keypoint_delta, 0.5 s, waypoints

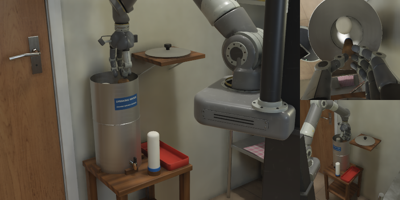R -124 446 1697, -2 100 3, -40 -4 92, 7, tips 0 -16 176, 30 14 178, 0 14 178, -30 13 178. Base. Camera 1356, -1 32 95, 100 3 0

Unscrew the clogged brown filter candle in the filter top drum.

R496500500481501500541500500t500500500i500500500m500500500r500501500 B500500500
